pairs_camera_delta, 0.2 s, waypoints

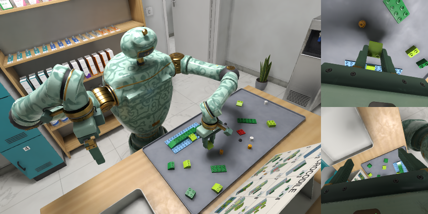R -186 111 528, 12 77 62, -36 -55 75, 110. L 224 169 827, 13 77 62, -84 42 -35, 30. Base. Camera 1542, -13 -77 -62

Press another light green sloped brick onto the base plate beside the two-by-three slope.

R: position x=+0 y=+0 z=+0 | L: position x=-49 y=-8 z=+18 rotation rx=+0.4 ry=-0.6 rz=+0.0 grip=-10 | base forward=+0 left=+0 turn_left=+0.0
